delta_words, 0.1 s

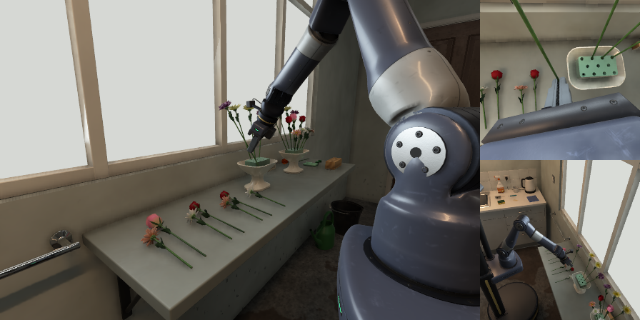R 42 133 834, -36 83 42, 46 -23 86, 3. Base. Camera 324, 0 21 98, 100 0 0

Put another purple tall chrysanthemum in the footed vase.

R right 9 up 13 away 36 tipaway 4 ccw 2 tipleft 4 open 2 B500500500
